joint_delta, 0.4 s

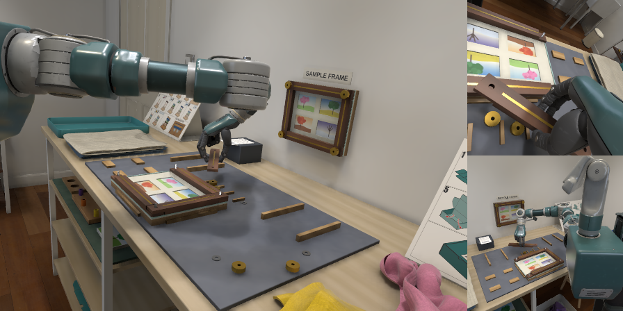R joints 76 92 -85 85 127 -87 -101, 368 -464 895, 0 -1 -100, -2 100 -1, 25, tips 15 28 124, 24 68 125, 6 67 125, -10 43 56, -22 42 51. Torso joints 640. Base. Camera -624 -460 1188, 96 -6 -27, -3 -99 10

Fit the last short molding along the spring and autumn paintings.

R528588449738464751804485t502518495i499491498m500490496r500500500l501499501 T502 B500500500
